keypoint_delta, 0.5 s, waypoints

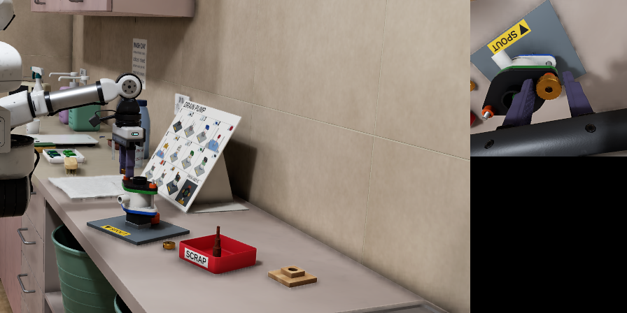R -262 373 1770, 1 100 0, -47 0 88, 37. Base. Camera 1434, 1 18 98, 100 -6 0

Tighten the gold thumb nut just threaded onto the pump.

R500498500530500551470500451
